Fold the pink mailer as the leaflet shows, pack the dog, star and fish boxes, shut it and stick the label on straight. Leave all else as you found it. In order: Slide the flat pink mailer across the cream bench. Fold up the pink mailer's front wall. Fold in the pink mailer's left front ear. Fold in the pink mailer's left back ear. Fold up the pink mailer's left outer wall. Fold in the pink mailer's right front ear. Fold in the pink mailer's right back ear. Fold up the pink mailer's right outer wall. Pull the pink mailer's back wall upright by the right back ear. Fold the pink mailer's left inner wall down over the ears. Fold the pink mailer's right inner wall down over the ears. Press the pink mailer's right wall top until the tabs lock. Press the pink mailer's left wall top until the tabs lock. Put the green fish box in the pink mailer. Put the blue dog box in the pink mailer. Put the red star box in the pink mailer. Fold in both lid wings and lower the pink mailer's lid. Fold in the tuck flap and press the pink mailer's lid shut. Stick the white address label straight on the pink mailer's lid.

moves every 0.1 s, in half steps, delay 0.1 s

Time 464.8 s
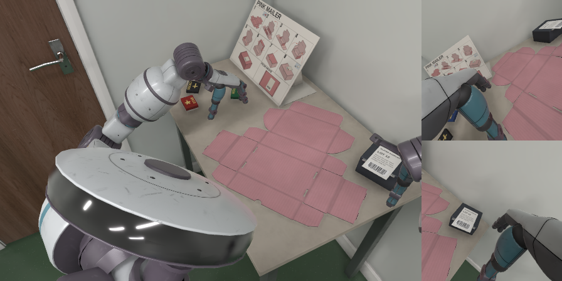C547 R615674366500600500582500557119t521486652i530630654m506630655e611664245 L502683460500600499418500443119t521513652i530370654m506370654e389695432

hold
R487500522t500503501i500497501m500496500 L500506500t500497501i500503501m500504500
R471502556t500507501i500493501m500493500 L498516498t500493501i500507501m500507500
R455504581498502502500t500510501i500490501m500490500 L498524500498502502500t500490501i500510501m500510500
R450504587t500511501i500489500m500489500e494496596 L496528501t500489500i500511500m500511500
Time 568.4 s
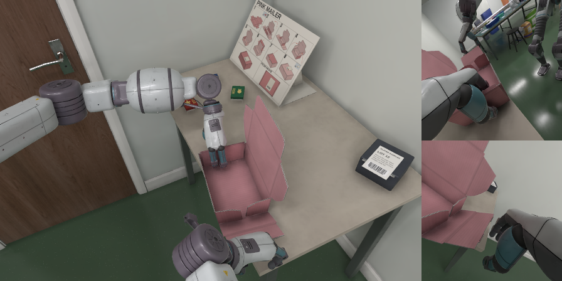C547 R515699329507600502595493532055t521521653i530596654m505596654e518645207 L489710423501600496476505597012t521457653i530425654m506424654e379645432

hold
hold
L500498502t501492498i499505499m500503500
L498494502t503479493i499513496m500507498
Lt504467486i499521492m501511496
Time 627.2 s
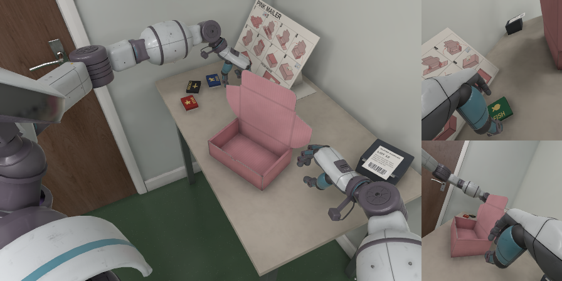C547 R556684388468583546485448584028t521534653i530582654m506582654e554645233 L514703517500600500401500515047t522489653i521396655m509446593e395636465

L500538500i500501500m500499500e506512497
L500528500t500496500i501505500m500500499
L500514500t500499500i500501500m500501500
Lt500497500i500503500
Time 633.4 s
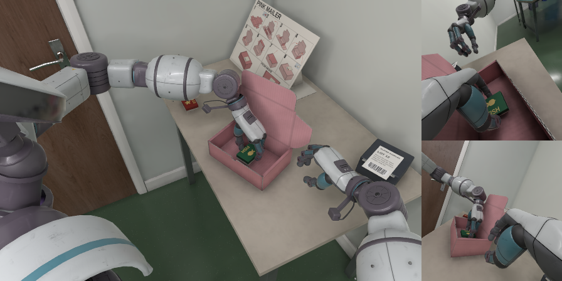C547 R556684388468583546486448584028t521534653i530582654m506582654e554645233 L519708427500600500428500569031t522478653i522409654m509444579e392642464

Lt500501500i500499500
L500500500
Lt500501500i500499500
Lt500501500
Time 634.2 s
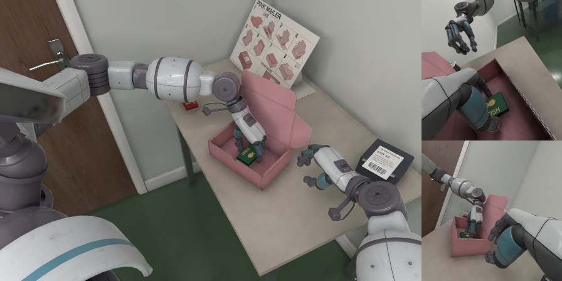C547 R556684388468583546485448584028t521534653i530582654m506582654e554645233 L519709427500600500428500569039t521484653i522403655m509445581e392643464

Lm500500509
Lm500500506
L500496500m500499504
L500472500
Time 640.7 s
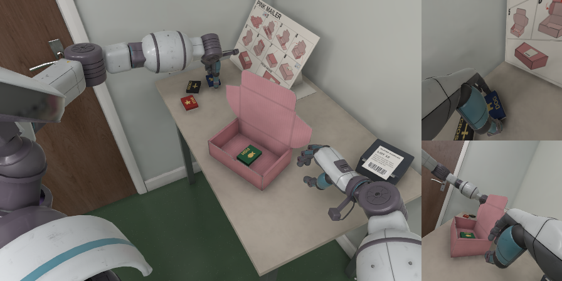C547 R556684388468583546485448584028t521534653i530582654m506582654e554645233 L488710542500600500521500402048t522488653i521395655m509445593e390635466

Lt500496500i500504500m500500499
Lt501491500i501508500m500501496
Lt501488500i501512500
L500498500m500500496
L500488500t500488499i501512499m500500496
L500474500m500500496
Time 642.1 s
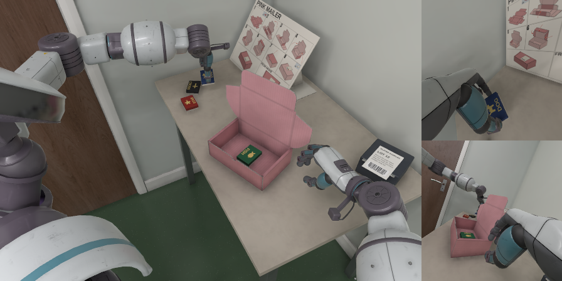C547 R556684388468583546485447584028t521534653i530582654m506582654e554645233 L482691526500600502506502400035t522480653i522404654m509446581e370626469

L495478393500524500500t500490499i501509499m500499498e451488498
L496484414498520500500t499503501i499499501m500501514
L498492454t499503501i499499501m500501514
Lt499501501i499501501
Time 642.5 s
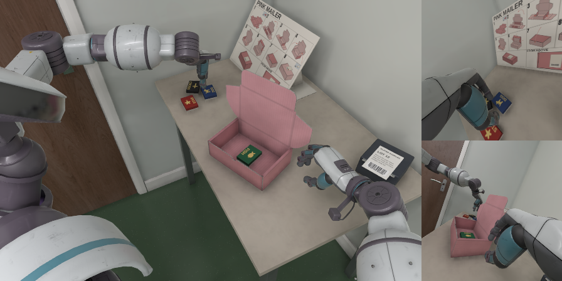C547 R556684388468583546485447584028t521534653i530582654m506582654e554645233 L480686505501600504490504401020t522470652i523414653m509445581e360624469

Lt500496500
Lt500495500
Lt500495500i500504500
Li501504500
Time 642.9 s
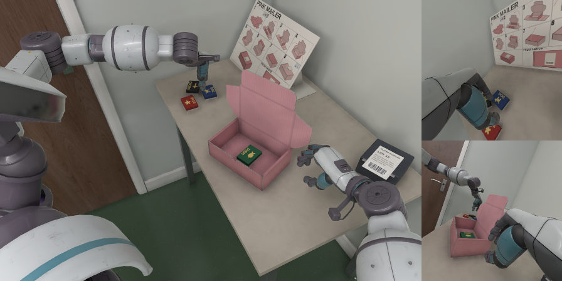C547 R556684389468583546486448584028t521534653i530582654m506582654e554645233 L480686504501600502488503401020t521470653i522414655m509446593e360624469

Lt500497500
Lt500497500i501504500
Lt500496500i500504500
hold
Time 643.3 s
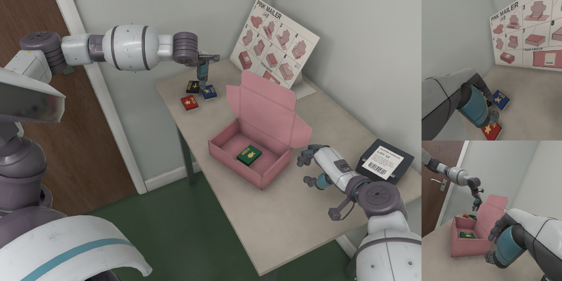C547 R556684388468583546485448584028t521534653i530582654m506582654e554645233 L480686504501600502488502401014t522466653i523418655m509446593e360624469

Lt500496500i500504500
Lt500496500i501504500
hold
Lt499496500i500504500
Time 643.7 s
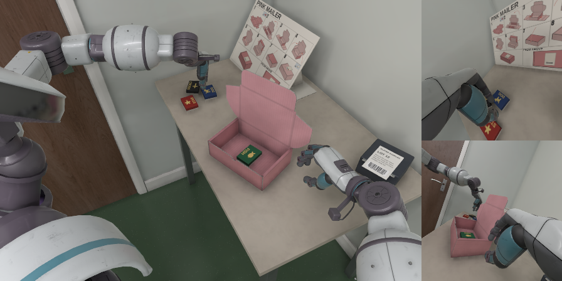C547 R556684388468583546485448584028t521534653i530582654m506582654e554645233 L480686504501600502488502401007t522462653i524423655m509446593e360624469

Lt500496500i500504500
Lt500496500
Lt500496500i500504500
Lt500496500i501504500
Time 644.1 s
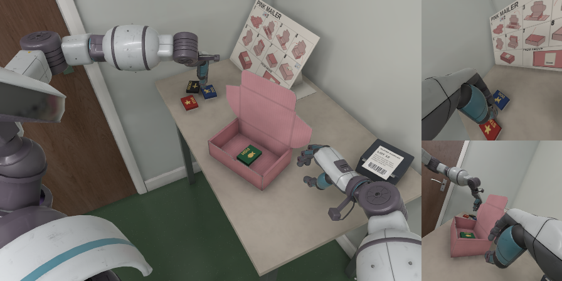C547 R556684388468583546485448584028t521534653i530582654m506582654e554645233 L480686504501600502488502401000t522457653i524427655m509446593e360624469

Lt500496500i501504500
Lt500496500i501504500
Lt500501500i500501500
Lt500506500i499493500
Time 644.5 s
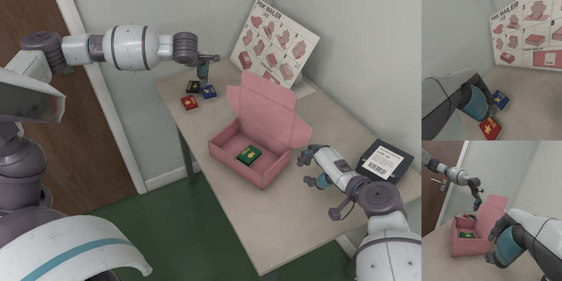C547 R556684388468583546485448584028t521534653i530582654m506582654e554645233 L480686504501600502488502401000t522453653i525432655m509446593e360624469

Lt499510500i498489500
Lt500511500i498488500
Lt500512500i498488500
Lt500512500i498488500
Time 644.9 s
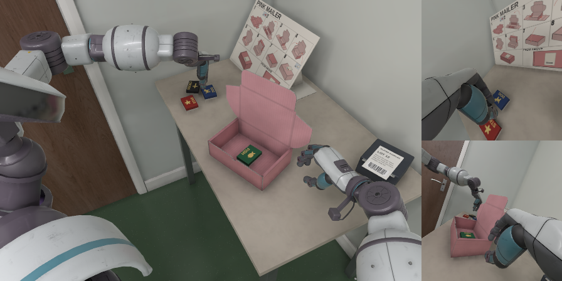C547 R556684388468583546485448584028t521534653i530582654m506582654e554645233 L480686504501600502488502401006t521461653i523423655m509446593e360624469

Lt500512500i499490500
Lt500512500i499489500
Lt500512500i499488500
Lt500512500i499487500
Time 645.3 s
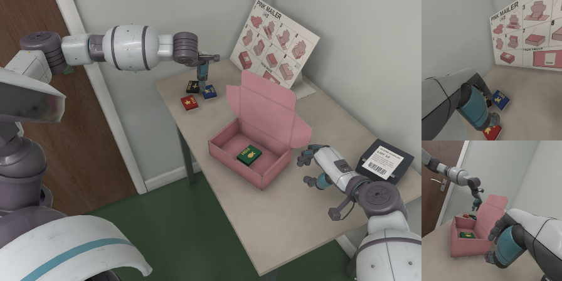C547 R556684388468583546485448584028t521534653i530582654m506582654e554645233 L480686504501600502488502401027t521475653i522410655m509446593e360624469

Lt500498500i500499500
L503510516500490500500t500498500i500503500
L504524536498474500500t501500500i500501500
L506536550498466500500t500507500i500494500
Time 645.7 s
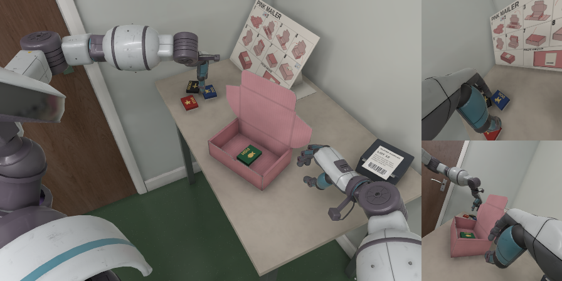C547 R556684388468583546485448584028t521534653i530582654m506582654e554645233 L480687505501600502491502400036t521480653i521403655m509446593e360625469

L509538553498464500500t500510500i500490500
L509538553498464500500t500511500i500489500
L507536552498462500500t500512500i500489500e561512498
L504524538500472500500t500512500i500489500e540506497
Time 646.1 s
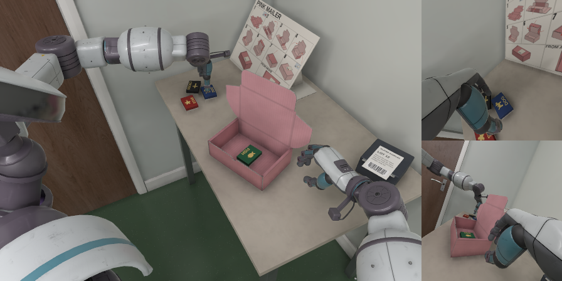C547 R556684388468583546485448584028t521534653i530582654m506582654e554645233 L482694515500600500516500401049t521489653i521394655m509446593e371629469

L503508518t500510500i500491500
Lt500506500
hold
hold
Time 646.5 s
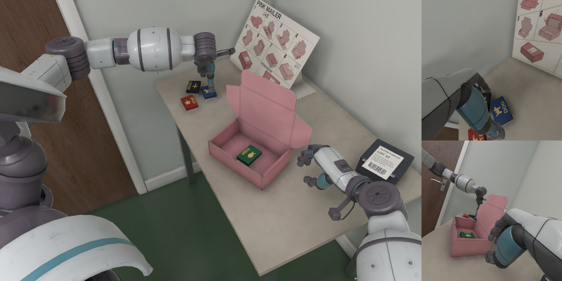C547 R556684388468583546485448584028t521534653i530582654m506582654e554645233 L482697520500600500528499404068t521502653i521382655m509446593e376630469

hold
L500520502t500498500i500501500
L500540502t500495500i500503500
L500552502
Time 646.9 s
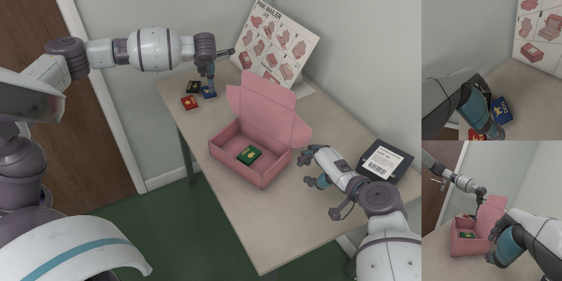C547 R556684388468583546485448584028t521534653i530582654m506582654e554645233 L482698520501600500528500404068t521502653i521382655m509446593e376630469

L500546502i500503500
L498538500t500501500i500499500
L500528498t500496500i500503500m500500499
L500516498t500499500i500499500m499500500
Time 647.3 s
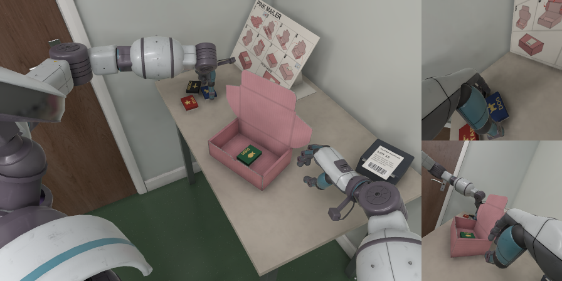C547 R556684388468583546485448584028t521534653i530582654m506582654e554645233 L482708521500600500528500404062t521498653i521385655m509446593e377635468

Lt500500499i500499500
Lt500496500i500503500m500500499
Lt500499500i500500499m501500500
Lt500496500i500503499
Lt500495500i500503500m500500501
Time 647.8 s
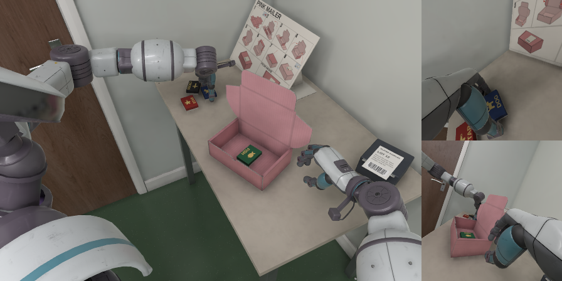C547 R556684388468583546485448584028t521534653i530582654m506582654e554645233 L482710520500600500528500404058t522495653i521387655m508446592e377636467

Li500506500
Lt500495500i500506500
Lt500496500i500505500
Lt500496500i500506500
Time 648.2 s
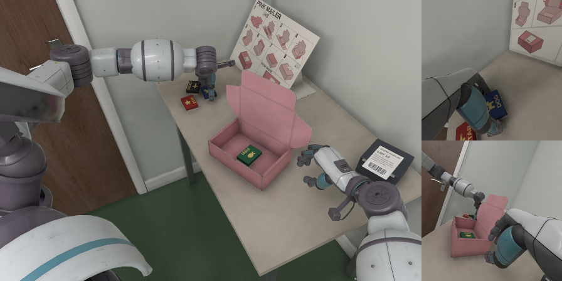C547 R556684388468583546485448584028t521534653i530582654m506582654e554645233 L482710520501600500528500404051t522490653i521392654m508446593e377636467

Lt500496500i500506500
Lt499500500i500501500
Lt500495500i501504500m500500499
Lt500490500i501508500m500501496
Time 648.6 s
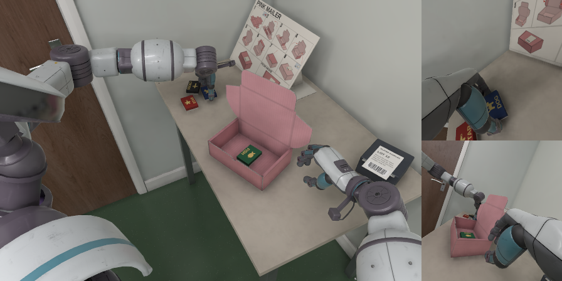C547 R556684388468583546485448584028t521534653i530582654m506582654e554645233 L482710520501600500528500404047t521488653i521395654m508446593e377636467

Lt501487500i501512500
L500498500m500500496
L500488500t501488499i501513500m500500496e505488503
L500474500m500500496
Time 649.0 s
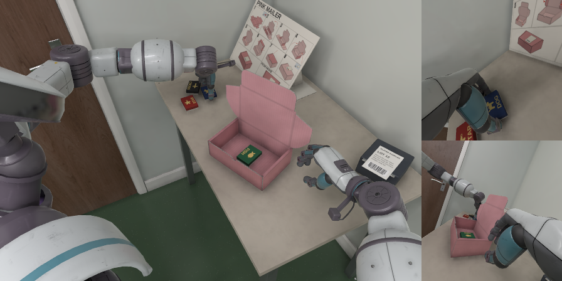C547 R556684388468583546485448584028t521534653i530582654m506582654e554645233 L482710520500600500528500404045t521486654i521396655m508446589e377636467

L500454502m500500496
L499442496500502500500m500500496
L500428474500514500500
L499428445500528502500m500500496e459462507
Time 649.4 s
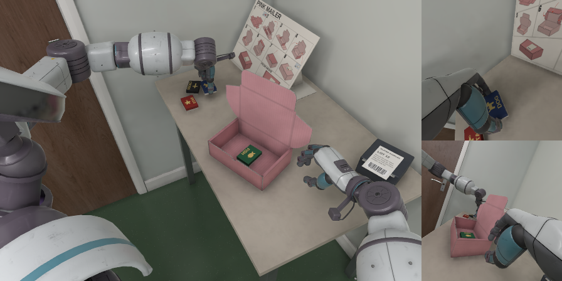C547 R556684388468583546486448584028t521534653i530582654m506582654e554645233 L482700520501600500527500404044t522486653i522396655m509446583e376632468

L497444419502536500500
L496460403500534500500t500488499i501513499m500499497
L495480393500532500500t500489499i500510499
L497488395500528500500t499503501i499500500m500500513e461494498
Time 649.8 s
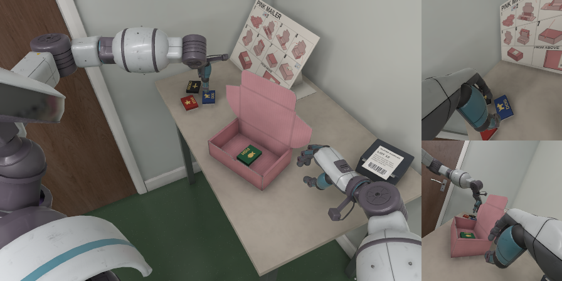C547 R556684388468583546485447584028t521534653i530582654m506582654e554645233 L481689503501600502503502400027t522474652i523409654m509446580e366627469

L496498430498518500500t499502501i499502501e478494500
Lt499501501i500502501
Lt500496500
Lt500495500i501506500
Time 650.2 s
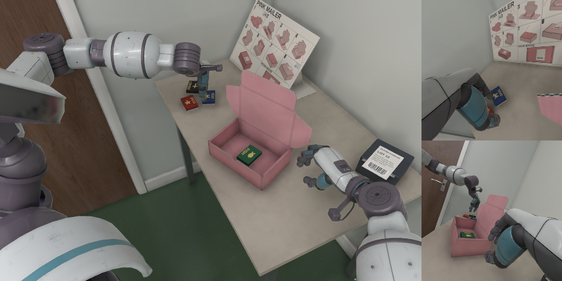C547 R556684388468583546486448584028t521534653i530582654m506582654e554645233 L480688491501600502492502400024t521474653i522413655m509446593e362626469

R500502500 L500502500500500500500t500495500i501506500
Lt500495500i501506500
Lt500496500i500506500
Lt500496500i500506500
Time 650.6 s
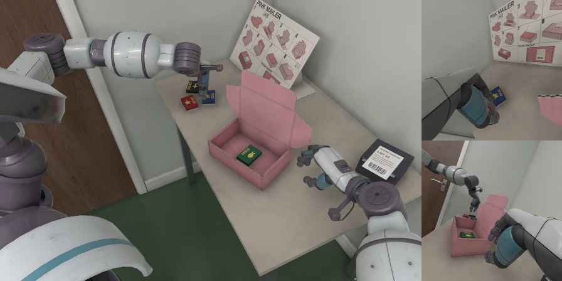C547 R556684388468583546485448584028t521534653i530582654m506582654e554645233 L481688491501600502492502400015t521468653i523420655m509446593e362626469

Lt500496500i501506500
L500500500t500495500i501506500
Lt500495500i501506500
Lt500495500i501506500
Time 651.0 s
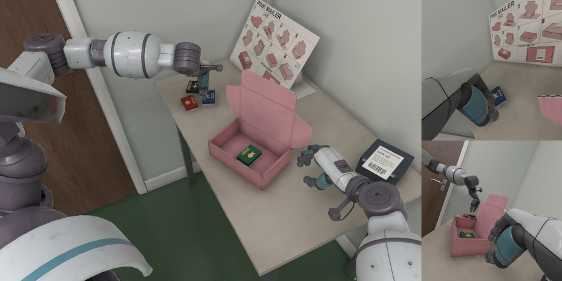C547 R556684388468583546485448584028t521534653i530582654m506582654e554645233 L481688491501600502492502400006t522463653i524427655m509446593e362626469

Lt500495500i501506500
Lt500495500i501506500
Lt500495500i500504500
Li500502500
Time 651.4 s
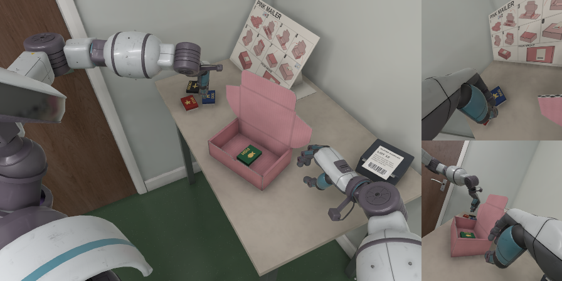C547 R556684388468583546485448584028t521534653i530582654m506582654e554645233 L481688491501600502492502400000t522457653i525433656m509446593e362626469

Lt499506502i499488503m500499508
Lt499527504i500470504m499495529
Lt500540502i501453501m497466553
Lt501542499i504455498m497437551
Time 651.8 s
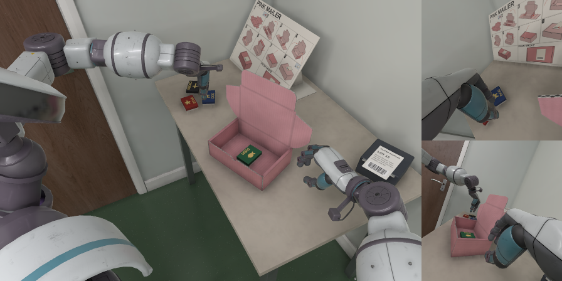C547 R556684388468583546485448584028t521534653i530582654m506582654e554645233 L481688491501600502492502400020t521470657i524415659m509445612e362626469

Lt501532496i505471497m496437532
Lt500523495m501460509
Li502487497m501481500
Lm501489499
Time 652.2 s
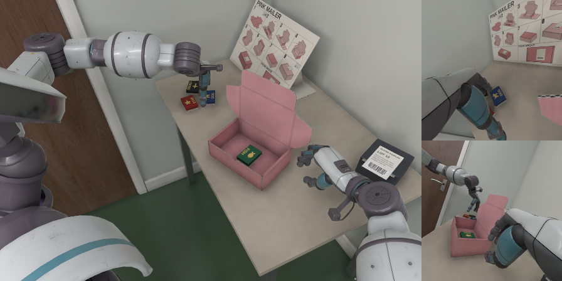C547 R556684388468583546485448584028t521534653i530582654m506582654e554645233 L481688491501600502492502400111t522510653i529378656m505379655e362626469

Lm501492500
L500506512t500493501i500502500m500505500
L504524546500496500500t500490501i500505500m500506500
L505542580500492502500t500491501i500504500
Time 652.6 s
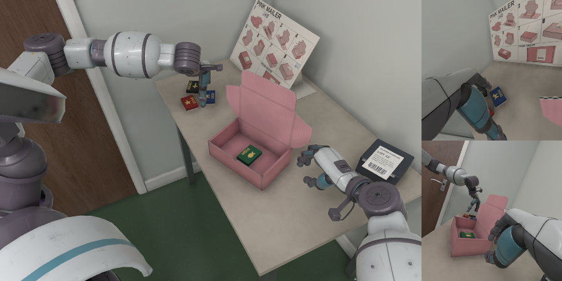C547 R556684388468583546485448584028t521534653i530582654m506582654e554645233 L481689493501600502493502400115t521510652i530375655m506374654e362626469

L508552598500492502500t500494500i500499499m500504500
L506546588502492500500m500505500e524512500
L504526550t500499500
L501506516t500498501i500492498m500501501
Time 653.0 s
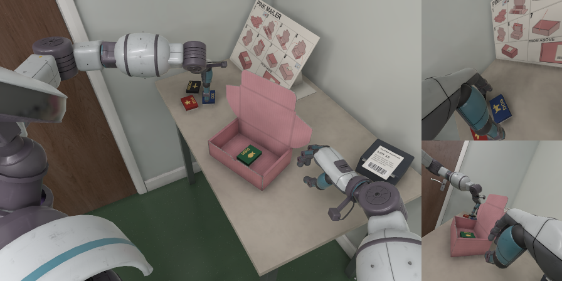C547 R556685389468583546486448584028t521534653i530582654m506582654e554645233 L482699511500600501499501400100t522502653i529382657m506380654e366629469

L500498500502500500500t500495501i500495498m500501500
Lt499500500i501493498
L500508502t500499500i501500499m500503500
L503524508t500498499i500504499m500505500
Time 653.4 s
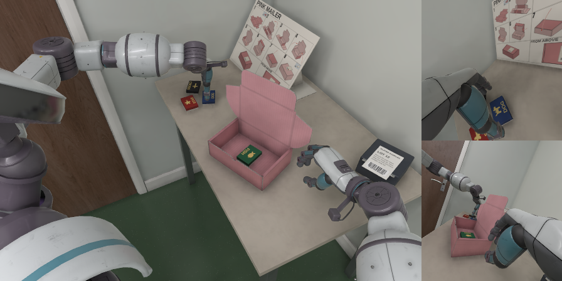C547 R556684388468583546485448584028t521534653i530582654m506582654e554645233 L482699511500600502499502400101t521500654i530376655m506382654e367629469

L504540512t500497500i500509500
L503548508t500499500i500504500m500501500
L501546504t500494500i500502500m500503500
L500536500t500499500i500501500m500501500
